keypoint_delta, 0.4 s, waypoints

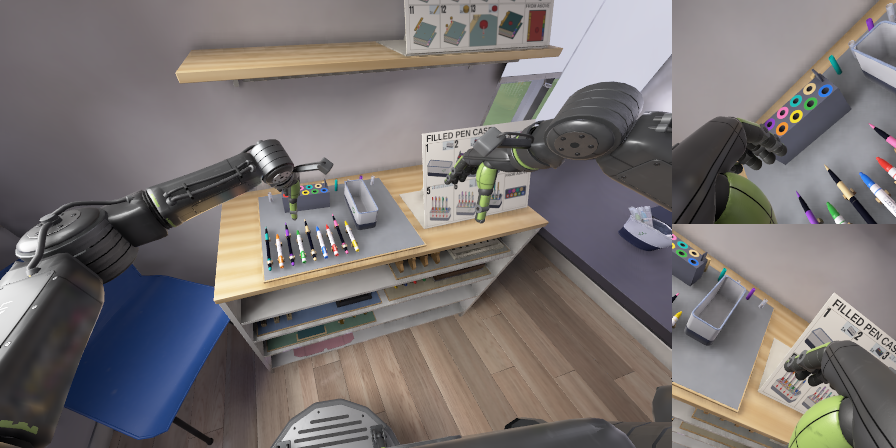R 263 307 380, 0 100 2, -14 -2 99, 96, tips 15 -12 123, 21 106 124, 4 106 125, -13 107 122, -28 104 102. L -112 433 505, 1 100 1, 8 1 -100, 82, tips 15 1 124, 21 -95 125, 4 -95 125, -12 -96 122, -28 -95 107. Base. Camera 586, 0 71 70, 100 0 0

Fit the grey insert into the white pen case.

R505505509499499497499501497t500500500i500500500r500500500 L505504508499500493498501502t500500501i500500499m500501500r500500500l500498499 B578437542
